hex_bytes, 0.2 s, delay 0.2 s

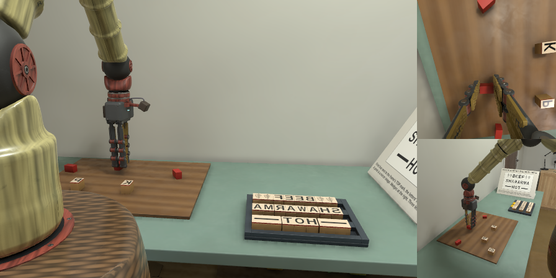R -262 334 1077, 0 100 0, -21 0 -98, 32. Base. Camera 386, 0 25 97, 100 0 0

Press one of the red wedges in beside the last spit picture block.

97B856773800800800D2F800800800
